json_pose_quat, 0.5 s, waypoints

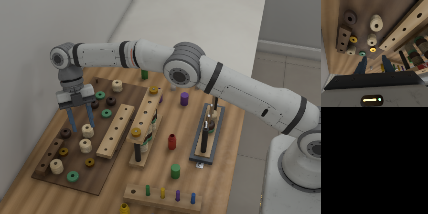R 742 40 123, -29 39 -87, -81 -58 0, 45. Base. Camera 274 777 1082, 19 -66 -72, -96 -27 -1
{"arm": {"position": [0.742, 0.040, 0.123], "rotation": [0.113, -0.860, 0.444, 0.225], "gripper": 0.045}, "base": [0.000, 0.000, 0.000]}

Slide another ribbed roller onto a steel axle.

{"arm": {"position": [0.746, 0.045, 0.050], "rotation": [0.114, -0.860, 0.444, 0.223]}}
